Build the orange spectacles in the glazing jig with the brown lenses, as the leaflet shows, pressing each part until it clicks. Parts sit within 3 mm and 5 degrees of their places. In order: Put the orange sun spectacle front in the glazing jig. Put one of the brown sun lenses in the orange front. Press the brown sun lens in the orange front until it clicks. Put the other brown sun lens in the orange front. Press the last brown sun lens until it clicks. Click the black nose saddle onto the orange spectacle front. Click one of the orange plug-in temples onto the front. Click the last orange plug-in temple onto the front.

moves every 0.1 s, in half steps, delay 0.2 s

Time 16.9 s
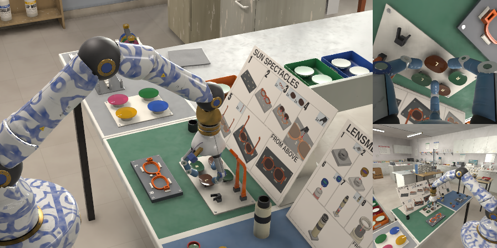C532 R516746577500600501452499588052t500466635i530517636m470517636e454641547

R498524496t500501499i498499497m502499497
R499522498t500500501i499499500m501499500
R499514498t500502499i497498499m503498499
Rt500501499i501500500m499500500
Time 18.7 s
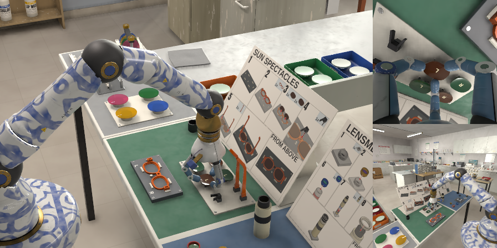C532 R516751576500600500452500588040t500472632i524514633m476514633e455643547

R500482500
R500486500
hold
hold
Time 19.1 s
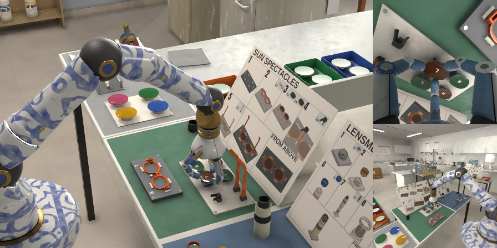C532 R516748576500600501452500588040t500472632i524514633m476514633e454641547

hold
R490488503
R477478508
R455472517
R436476525
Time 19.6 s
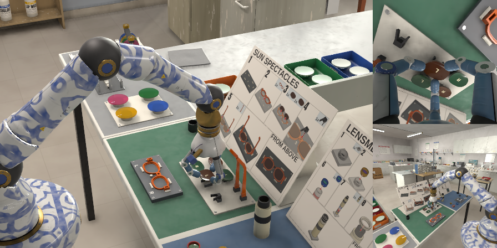C532 R516747577500600501452499588040t500472632i524514633m476514633e453641547

R422482532
R412490535
R409498537498498501500
R409508537e455476522
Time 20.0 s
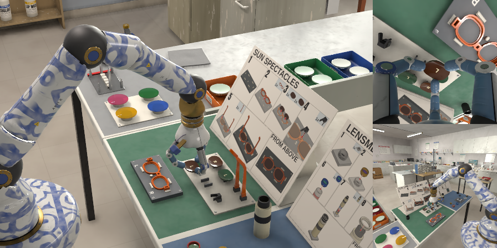C532 R501742583501600501452500588040t500472632i524514633m476514633e442631548

R416518533e462484522
R426524528
R447526519
R468524512
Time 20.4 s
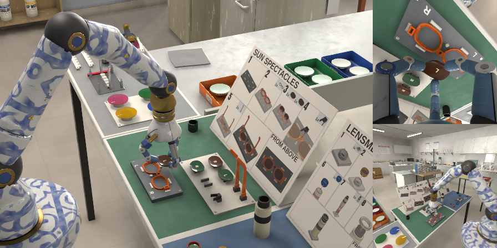C532 R485744589501600500452500588040t500472632i524514633m476514633e436628551

R486516507
hold
hold
hold
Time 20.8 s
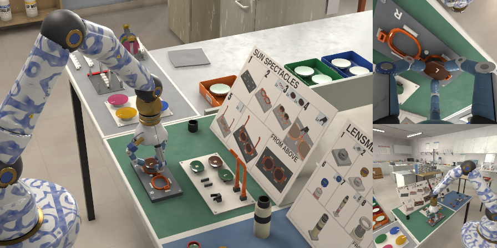C532 R477748593500600500452500588040t500472632i524514633m476514633e434628554

R499504498
R499508498
R500510500
R500508500
R500506500
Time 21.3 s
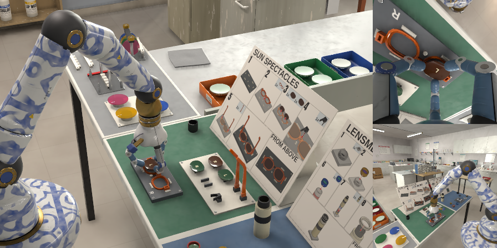C532 R477749592500600500452500588040t500472632i524514633m476514633e434628554

R500504500
R500504500t500502500i494498497m506498497
hold
hold
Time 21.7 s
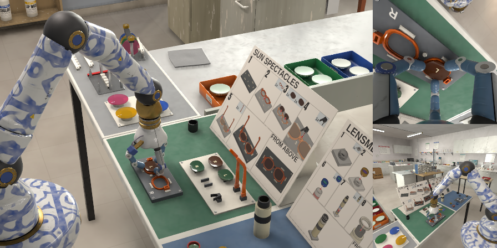C532 R477751592500600500452500588040t500472632i524514633m476514633e435629555

R500500500i496499498m504498498
R500498500t500501500i498500499m501499499
Rt500499500i501500500m499500500
R500496500t500498500i501501500m499501500
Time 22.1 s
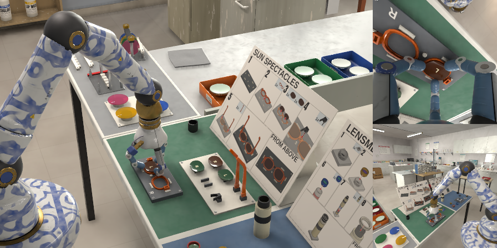C532 R477751592500600500452500588040t500472633i524514633m476514633e435629555

R500494500t500497500i502501500m498501500
R500492500i502501500
hold
hold
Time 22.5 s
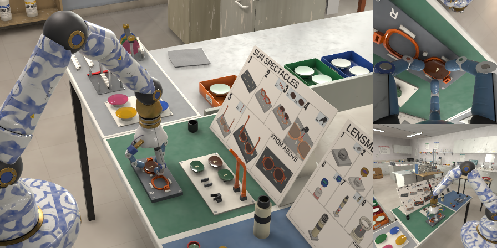C532 R477750592500600500452500588044t500470633i526515633m474515633e435629554

hold
R498496501t500504500i496497500m505498500
R497496504t500509500
Rt500506500i496497500m504497500
R498500501t500504500i495498500m504497500
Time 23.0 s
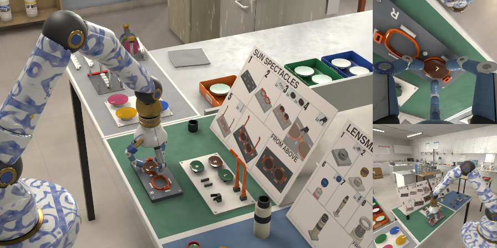C532 R477749593500600500452500588043t500470633i526515633m475515633e434629554

Rt500498500i499500500m501499500
R498502501t500505497i491495495m509495495
R500504500t500501500i498499500m502499500
R500506500t500504498i494497497m506497497
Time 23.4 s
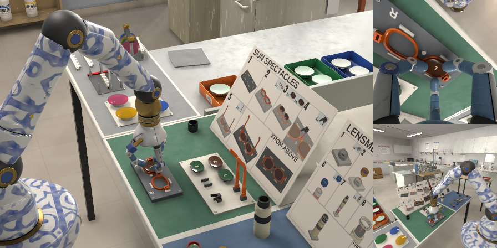C532 R476749593500600500452500588031t500476633i521512633m480512633e434628554

R500508500t500512494i485491490m515491490
R500512500t500502499i498498499m502499499
R500512500t500497503i506503504m494503504
R500512500m490506507
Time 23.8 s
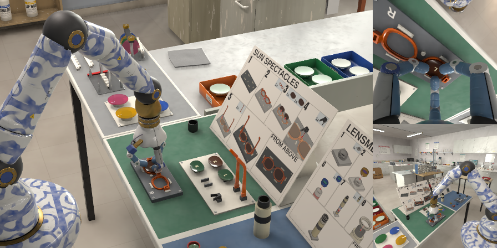C532 R476751593500600500452500588007t500485628i509505626m491505626e435629555

R499514498t500493505m493504505
R501520497t500493505i506504505m493504505
Rt500491506i507505506m492505506
Ri508505506m491506506
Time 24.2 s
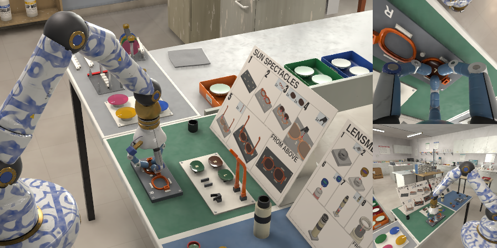C532 R476752593500600500452500588015t500484629i513507629m487507629e435630555

R500518500t500490507i509506507m490506507
Rt500489508i510506508m489507508
R500516500t500486508i513508508m486508508
R499506498t500478508i519512507m480512507
R501494497t500474506i523514506m476514505
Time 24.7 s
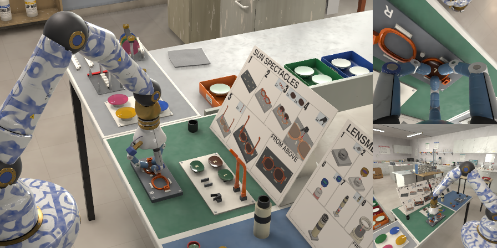C532 R476751593501600500452500588019t500482630i515508630m485509630e435630555

R501486497t500477504i521513504m479512503
R503480501500502500500t500490501i506503500m493504500
R513470502504506498500t500505498i494496497m506496498
R526466502506510494500t500512497i490494497m510494498
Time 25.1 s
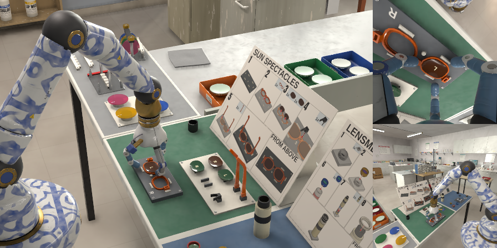C532 R477749593500600500452500588071t500456636i537522636m462522635e434628554

R540468504511514487500t500510498m508495498
R549474503515516481500
R552482504518518479500t500502500
R555488505520520478500
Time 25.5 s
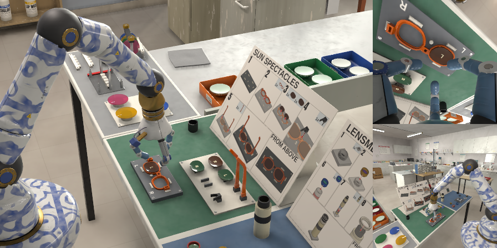C532 R484742594509599507460497592048t500468634i528516633m472516633e432626551

R562492506521522480500m501500500
R570494508517526484500
R577498509506528499500t500501499
R578502511498526513500
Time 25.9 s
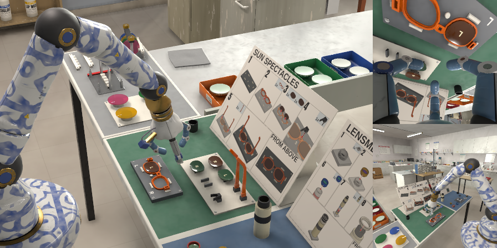C532 R498740595524596517475489596047t500468634i527516633m473516633e433626550

R574506511491522521500
R564508509486520525500
R558514508485516526500
R556520507485514524500
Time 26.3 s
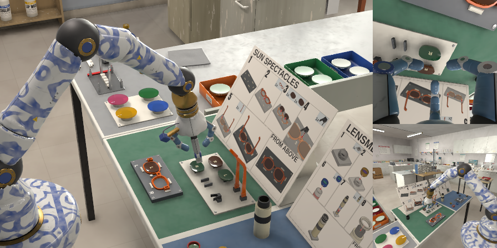C532 R511741597515598510490491599046t500469633i527516633m473516633e441633554

R546524505491508516500
R532524506495504507500
R517516502
R505506502500500500500
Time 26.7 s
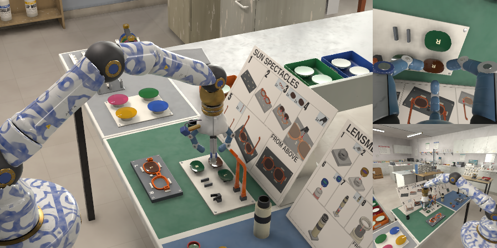C532 R521746598500600500500500600046t500469633i527516633m473516633e455652561

hold
hold
hold
hold
hold
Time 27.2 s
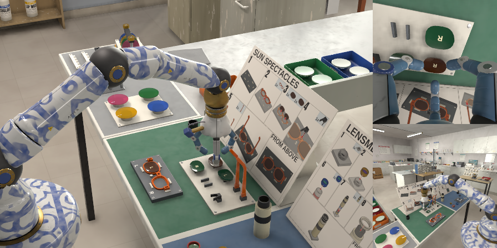C532 R522746598500600500500500600046t500469633i527516633m473516633e456654561

R501498502
hold
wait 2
R500512496500502500500
R501524493500504500500
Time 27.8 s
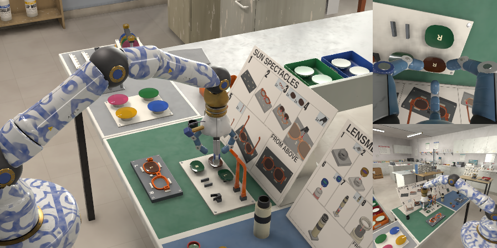C532 R522746598500600500500500600046t500469633i527516633m473516633e456654561

R502526495
R499520498
R499510498
R500504500
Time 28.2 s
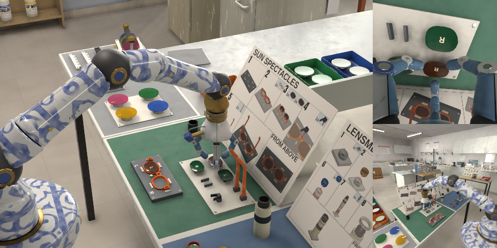C532 R522750598500600500501500600046t500469633i527516633m473516633e457655561

hold
hold
Rt500501500i497498500m502498500
Rt500503500i495497500m504497500
Rm504497500
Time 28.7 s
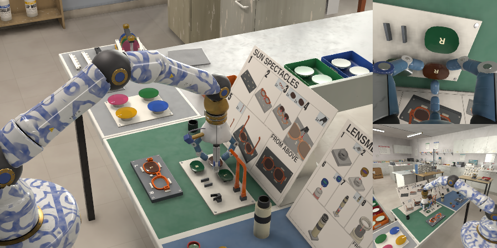C532 R522751598500600500501500600045t500469633i527516633m474515633e457656561

Rt500503500i495497500m504498500
Ri499499499m501500499
Rt500504498i496498497m504498497
Rt500505498i495497497m505497497
R500498500t500504498
R500494500
R500488500
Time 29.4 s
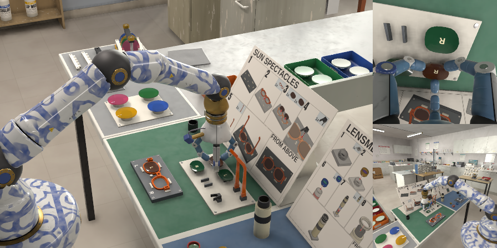C532 R522751598500600500501500600039t500472633i523514633m476514632e457655561

R500486500
R500484500
R499484498
hold
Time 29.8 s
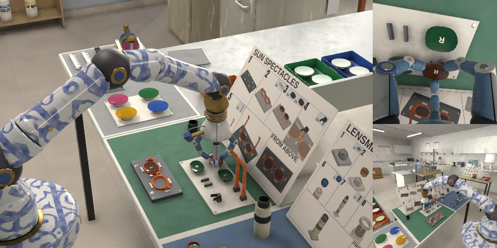C532 R522749598500600500501500600039t500472633i523513633m476514632e457655561

R500496500
hold
hold
R490488494e488484502
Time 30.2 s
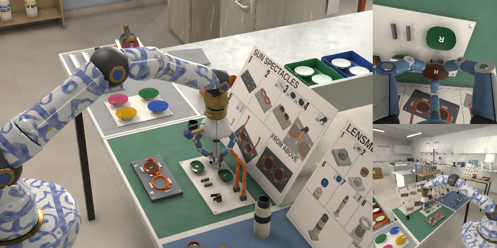C532 R522747598500600500501500600039t500472633i523513633m476514632e456654561

R477476487
R455470474
R435472462
R418480453
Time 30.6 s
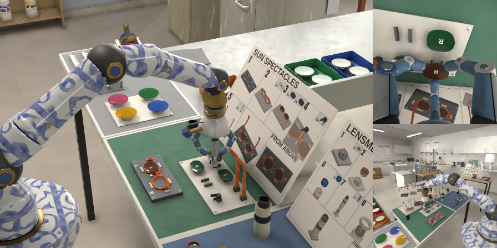C532 R520745596500600500501500600039t500472633i523513633m476514632e454650561

R410488450
R407498448
R407508448498498501500
R413518451
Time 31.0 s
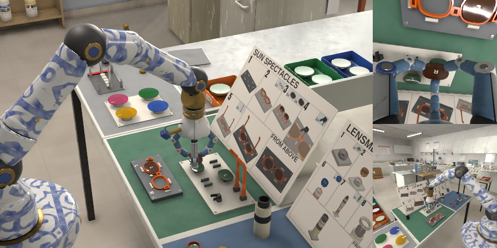C532 R502741586501600501502499600039t500472633i523513633m476514632e441632553

R426526458
R446530470
R466528482
R484516491
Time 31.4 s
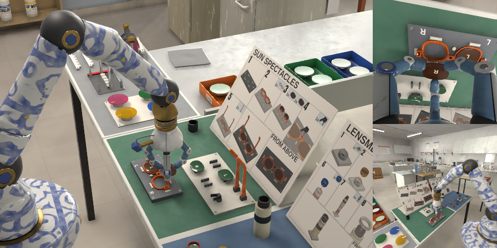C532 R485745577501600500501500600039t500472633i523513633m476514632e434626549

hold
hold
Ri494498497
R500502500
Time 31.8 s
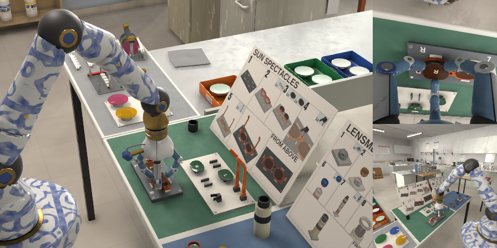C532 R482748575500600500501500600039t500472633i523513633m476514632e434626549

R500506500
R502510499
R502510499
R500508500
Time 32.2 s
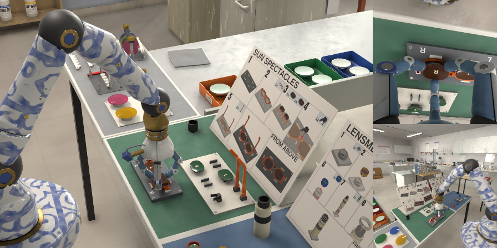C532 R482749575500600500501500600039t500472633i523514633m476514632e434626549

R500506500
R500506500
hold
R500502500
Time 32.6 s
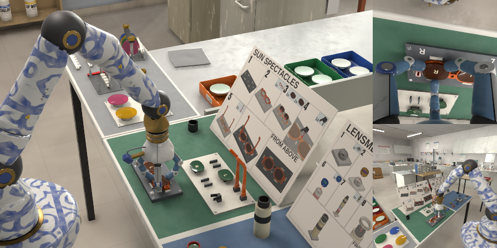C532 R482751575500600500501500600039t500472633i523514633m476513632e435627549

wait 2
Rt500502499i497499499m502499499
R500500500t500500499i499500500m501500500
R500498500t500499500i501501500m499500500
R500496500t500498500i502501500m498501500
R500494500t500497500
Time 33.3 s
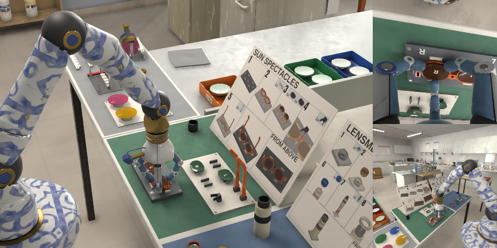C532 R482751575500600500501500600039t500472632i523514633m476514632e435627549

R500492500t500498500i502501500
Rm499501500
hold
Ri501500500
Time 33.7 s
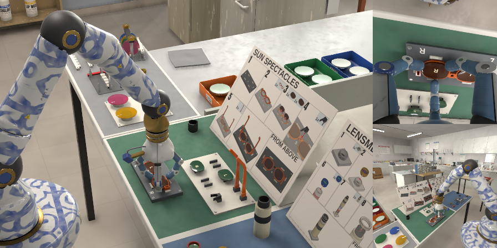C532 R482750575500600500501500600043t500470632i525515633m474514632e435626549

hold
Rt500501500i498498500m502499500
R502498504t500506500i496497500m504498500
R506496506t500509500i496497500m504498500
Rt500505500i495497500m504498500
Rt500503500i495498500m504498500
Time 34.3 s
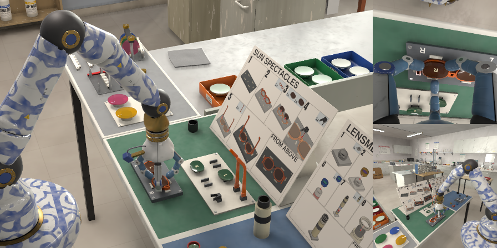C532 R483750576500600500501500600038t500473632i523513633m476514632e435627549

R500500500t500502500m504498500
R500502500t500504498i492496496m508495496
R500504500t500499500i499499500m501499500
R500506500t500503498i494496496m506496497
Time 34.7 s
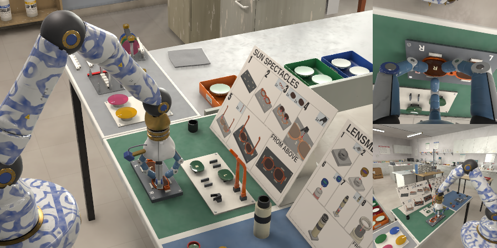C532 R483749576500600500501500600029t500478632i519511633m480512632e435627549

R500510500t500500502i503501502m498501502
R500512500t500500501
R500512500
R500516500t500498502i504502502m497502502
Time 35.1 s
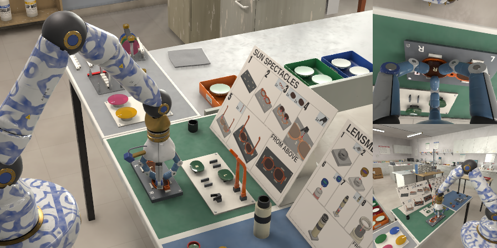C532 R483751576500600500501500600020t500480631i515508631m485509631e436627550

R500520500i504503503m496502503
R500524500i505503504
Rt500497504m495503504
Ri506503505m495503505
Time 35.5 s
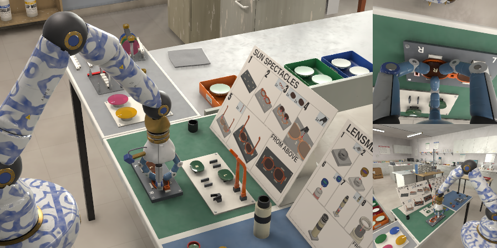C532 R483751576501600500501500600021t500481630i515509630m484509630e436628550

Rt500496505i507504505m494503505
Rt500496506i507504506m494503506
R501520502t500493506i510505506m491504506
R499508503t500492506i511506506m490505506
R501496502501500502500t500491507i512506507m489505507
R500486500t500491506i510506506m490505506
R501480497t500493504i507504504m493504504
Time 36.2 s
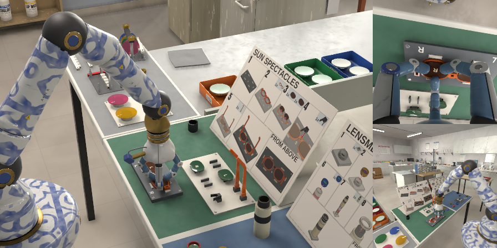C532 R483751576500600500501500600027t500479632i519511632m481511632e436627550

R511470494503502496500t500498500i501500500m503499498
R526464489504504491500t500504497i495497497m506497496
R542464480509504482500t500505496i493496496
R552470475514504475500t500504497
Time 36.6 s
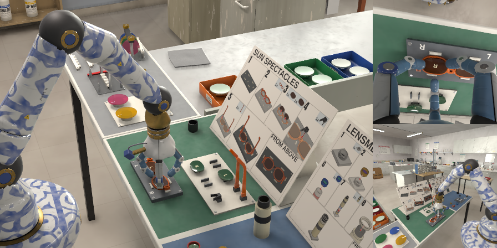C532 R485746576502600501502499600042t500472636i527515636m475514636e433625547

R563476469515506469500
R573482466514508470500
R584490462508510480500
R592498460502512490500
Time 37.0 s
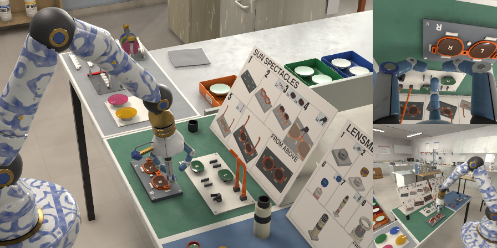C532 R495740571517598509504490599031t500476633i521512633m479512633e431622542

R595510461501510497500e554532499
R586518466501508502500
R563524473
R538524482
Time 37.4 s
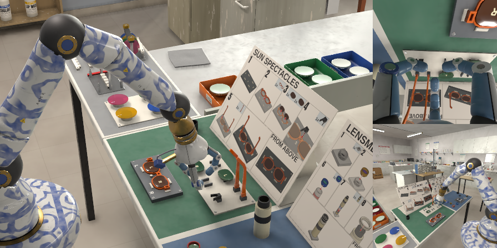C532 R513740563526596510510487599031t500477633i520511633m479512633e438626540

R517516493502500499500
hold
hold
hold
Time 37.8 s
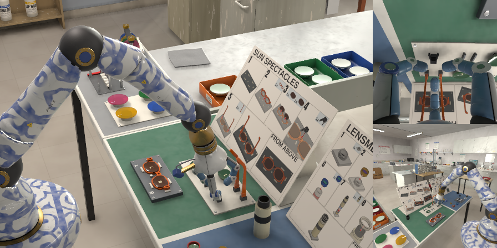C532 R523744559525596510512486598031t500477633i520511633m479512633e447631538

R501512497
R502524495500502500500
R503528496
R502520499
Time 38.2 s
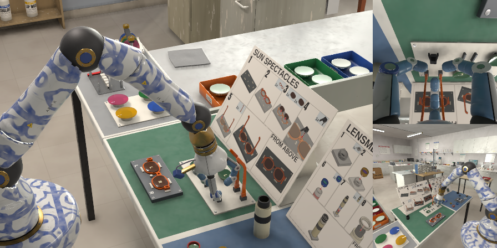C532 R523745559526596511512486598031t500477633i520511633m479512633e447632538

R503510501
hold
hold
hold
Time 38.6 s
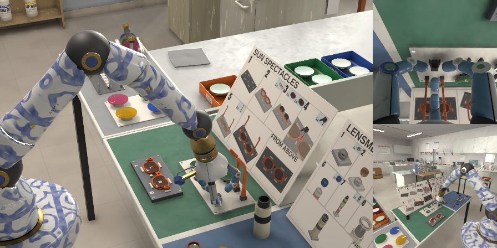C532 R524750559525596510513486598031t500477633i520511633m479512633e449634539

Rt500504500i495498500m505497500
hold
Rt500504500i495497500m505497500
Rt500504500i495497500m505497500
Rt500504500i495497500m505497500
